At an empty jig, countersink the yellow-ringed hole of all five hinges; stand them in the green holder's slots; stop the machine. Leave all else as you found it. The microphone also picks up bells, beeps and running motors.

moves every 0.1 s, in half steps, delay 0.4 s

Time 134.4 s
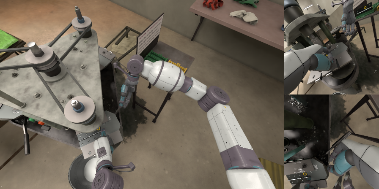C562 R486673330468542415516591539014t521540653i530575654m506575654e606642327 L468682275490598518547521414000t545404617i540364649m507450580e426645142

hold
hold
Rt500502500m499499500 L504500501
R500500503503500500500t500505500i500497500m499496500 L507496501
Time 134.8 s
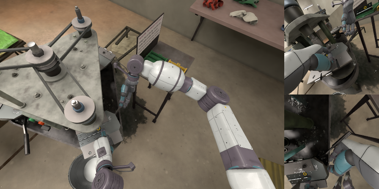C562 R486673330468542415516591539014t521540653i530575654m506575654e606642327 L468682275490598518547521414000t545404617i540364649m507450580e426645142

R504504513507500499500t500505500 L511482497493500496500
R508506526513502496500t500505500i500496500m500496500 L510466487487500493500
R515512544520502492500t500504500i500496500m500496500 L499454470486500491500e486456497
R519514557528504489500t500504500i500496500m500496500 L482454453486500491500e480454472
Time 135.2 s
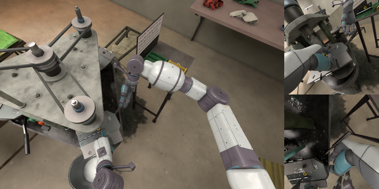C562 R486674331468542415516591539012t521542653i530575654m506574654e606642327 L469682275490598518547521414000t545404617i540364649m507450580e426645142

R522516565534504486500t500504500i500496500m500495500 L451462447489500494500e481460446
R522518568537506486500t500504500i500496500m500496500 L428478453e485472433
R522520568535506488500i500496500 L418492471
R522524565533504488500t500502499i500499500 L424500485
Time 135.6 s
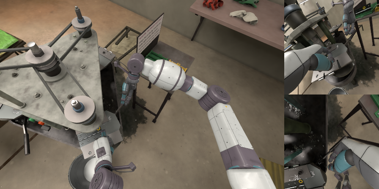C562 R489676339470554422521584550001t521547653i530570654m505569654e606640328 L469674269495599510548511413000t545404617i540364649m507450580e424638141

R517534551524502490500t501509497i500495498m501497499 L442504495
R512542535517502494500t502516494i500490496m501495498 L459504498501500501500
R508544520t502516494i499489496m501495498 L479502498
R507540510t501508497i499494498m500498499
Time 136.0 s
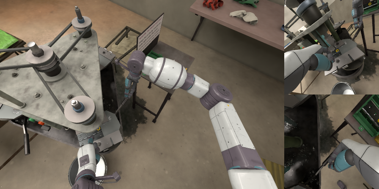C562 R494681353473573438530568567000t521550653i530567655m505565654e607637328 L454671262496600507548508413000t545404617i540364649m507450580e422634129

R504546507t500502500i500499500m499505503
R503556506t500502499i500501500e506508497
R503558506m499506502 L499502504
R503554503i500502501
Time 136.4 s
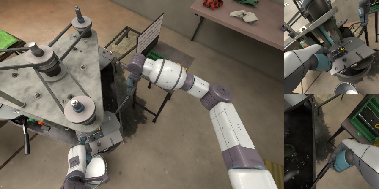C562 R496688359474579444532562572000t521552653i530565654m506558652e608638328 L449671261496600508548509413000t545404617i540364649m507450580e421634126

R501550501i501503501
R500546500t500504498 L500502503
R500534500i501504501m500504502
Rt500503499
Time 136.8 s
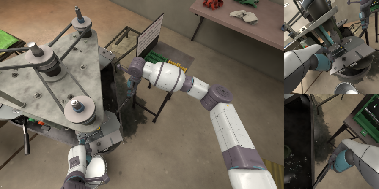C562 R496696360474579444532562572000t521549653i530563653m506559652e608640327 L449671262496600508548509413000t545404617i540364649m507450580e421634126

hold
Ri500504502m500504502
hold
Ri500505502
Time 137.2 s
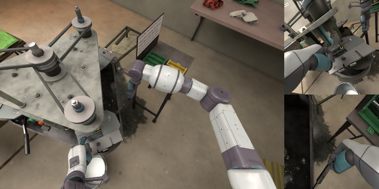C562 R496701360474579444532562572000t521549652i531563653m506559652e608641327 L449671262496600508548509413000t545404617i540364649m507450580e421634127

hold
L500502503
Rt500503498
Rt499502499
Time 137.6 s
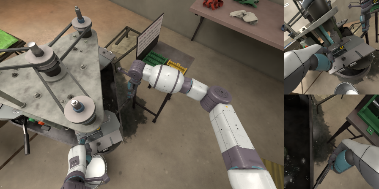C562 R496700360474579444532562572000t521549653i531562653m506559652e608641327 L449671262496600508548509413000t545404617i540364649m507450580e421634127

hold
hold
hold
hold
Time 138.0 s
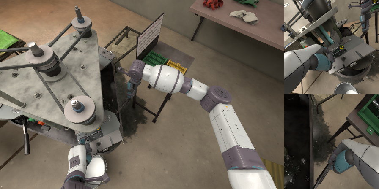C562 R496700360474579444532562572000t521549652i531563653m506559652e608641327 L449671262496600508548509413000t545404617i540364649m507450580e421634127

Ri501506502
hold
hold
hold
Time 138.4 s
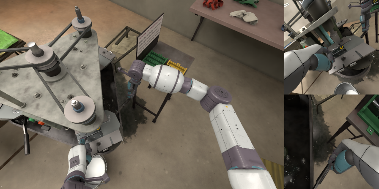C562 R496700360474579444532562572000t521548652i531563653m506559652e608641327 L449671262496600508548509413000t545404617i540364649m507450580e421634127

hold
hold
hold
R500526497 L483502494
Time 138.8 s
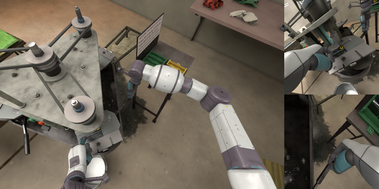C562 R496700360474579444532562572000t521549652i531563653m506559652e608641327 L449671262496600508548509413000t545404617i540364649m507450580e421634127

R499540496 L463502486e497490472
R499542496499500499500 L446502477e496488456
R499532496 L444502474e497488455
R499524496 L453500478
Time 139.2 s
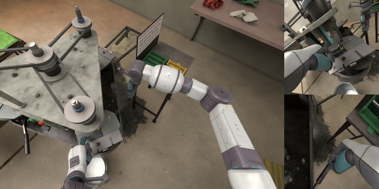C562 R496701360474579444532562572000t521549652i531563653m506559652e609641327 L448671262495600508548509413000t545404617i540364649m507450580e421634126

R499520496 L466500486
R500520494 L480502494
R500522494
R500524494 L499502501
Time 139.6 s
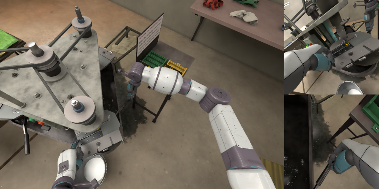C562 R496705360474579444532562572000t521548652i531562653m506559652e608643327 L437671256496600508548509413000t545404617i540364649m507450580e421632118

R500524494
R500526494
R499528493t499502499
Ri501508503
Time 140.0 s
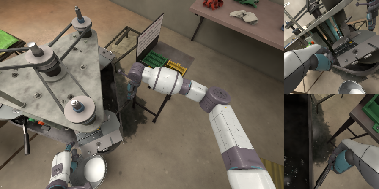C562 R496706360474579444532561572000t521548653i531561652m506558651e608643326 L435671255496600508548509413000t545404617i540364649m507450580e421632116

hold
R499526493
Ri501509503
hold
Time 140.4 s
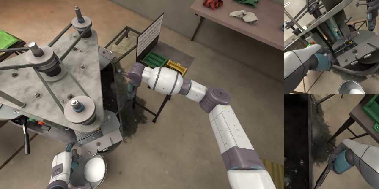C562 R496706360474579445532561572000t520547653i531560652m506557651e608643326 L436671255496600508548509413000t545404617i540364649m507450580e421632116

R499524493
R500514494
R500502494
R501476496
